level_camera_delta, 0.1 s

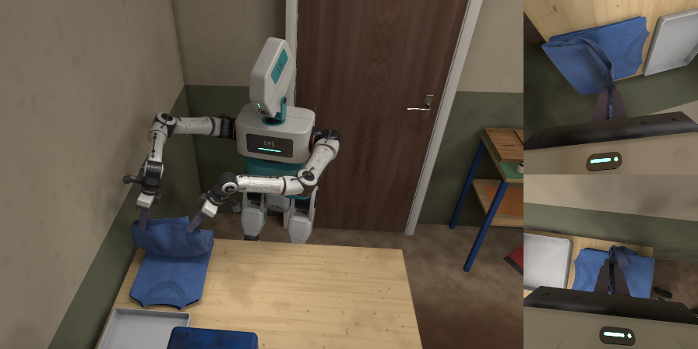R -484 1146 1114, -32 94 -12, 7 15 99, 7. L -299 1151 1099, -61 79 -8, -7 -16 -98, 6. Base. Camera 1387, -2 63 78, 100 3 0

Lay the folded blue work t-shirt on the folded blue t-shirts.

R499511488500499500499 L499512488501499500498 B500500500
